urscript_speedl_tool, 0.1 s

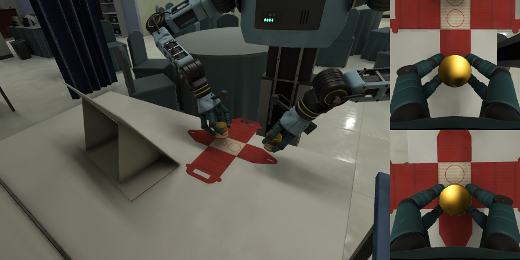R 59 434 633, 39 87 -29, -59 0 -81, 30, tips 19 -23 130, 19 23 130, -19 23 130, -19 -23 130. L 211 413 522, -39 87 28, 59 0 81, 31, tips 19 23 131, 19 -24 130, -19 -25 131, -19 25 131. Base. Camera 1277, -4 56 82, 100 7 0

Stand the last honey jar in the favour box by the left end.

speedl(in_tool([-0.014, 0.000, 0.024, 0.00, 0.00, 0.00]), a=5) # right
rq_move(219) # right
set_thumb([0.000, 0.000, 0.000]) # right
set_index([0.000, 0.000, 0.000]) # right
set_middle([0.000, 0.000, 0.000]) # right
set_ring([0.000, 0.000, 0.000]) # right
speedl(in_tool([0.000, 0.000, 0.000, 0.00, 0.00, 0.00]), a=5) # left
rq_move(218) # left
set_thumb([0.000, 0.000, 0.000]) # left
set_index([0.000, 0.000, 0.000]) # left
set_middle([0.000, 0.000, 0.000]) # left
set_ring([0.000, 0.000, 0.000]) # left
set_base([0.000, 0.000, 0.00])
